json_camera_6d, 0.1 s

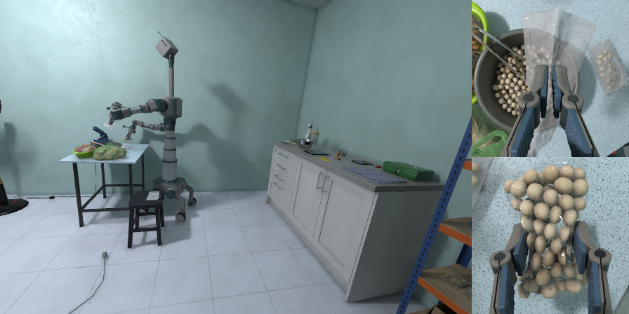R -1315 -222 2378, -42 90 -6, -64 -25 73, 41. L -1291 -346 2027, -57 73 38, 36 -20 91, 4. Base. Camera 584, 9 -96 -25
{"right": {"position": [-1.315, -0.222, 2.378], "rotation": [-0.643, -0.350, -0.681, -0.638, -0.247, 0.729], "gripper": 0.041}, "left": {"position": [-1.291, -0.346, 2.027], "rotation": [-0.741, -0.655, 0.150, 0.361, -0.200, 0.911], "gripper": 0.004}, "base": [0.000, 0.000, 0.000]}

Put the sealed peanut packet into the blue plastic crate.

{"right": {"position": [-1.315, -0.222, 2.378], "rotation": [-0.643, -0.350, -0.681, -0.638, -0.246, 0.729], "gripper": 0.041}, "left": {"position": [-1.292, -0.346, 2.027], "rotation": [-0.741, -0.655, 0.150, 0.361, -0.199, 0.911], "gripper": 0.006}, "base": [0.000, 0.000, 0.000]}
